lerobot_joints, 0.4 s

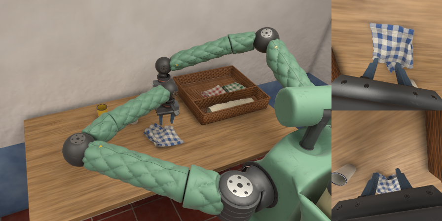R joints 115 12 -120 86 -56 70 76, 807 86 120, -10 3 -99, -27 -96 0, 49. L joints 93 46 -92 119 88 -87 58, 679 141 88, 6 -2 -100, 26 97 0, 47. Torso joints 537. Base. Camera -225 696 1019, 67 -40 -63, -49 -87 4
{"right_j1.pos": 114.9, "right_j2.pos": 12.0, "right_j3.pos": -120.5, "right_j4.pos": 85.7, "right_j5.pos": -56.3, "right_j6.pos": 70.5, "right_j7.pos": 75.6, "right_grip.pos": 44, "left_j1.pos": 93.3, "left_j2.pos": 46.3, "left_j3.pos": -92.0, "left_j4.pos": 119.0, "left_j5.pos": 88.4, "left_j6.pos": -87.1, "left_j7.pos": 57.7, "left_grip.pos": 43, "t1.pos": 537.2, "forward.pos": 0.0, "left.pos": 0.0, "turn_left.pos": 0.0}

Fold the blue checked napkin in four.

{"right_j1.pos": 113.1, "right_j2.pos": 10.4, "right_j3.pos": -118.7, "right_j4.pos": 82.3, "right_j5.pos": -57.5, "right_j6.pos": 73.1, "right_j7.pos": 65.3, "right_grip.pos": 44, "left_j1.pos": 92.9, "left_j2.pos": 42.6, "left_j3.pos": -92.1, "left_j4.pos": 116.1, "left_j5.pos": 88.3, "left_j6.pos": -88.3, "left_j7.pos": 68.7, "left_grip.pos": 43, "t1.pos": 537.2, "forward.pos": 0.0, "left.pos": 0.0, "turn_left.pos": 0.0}
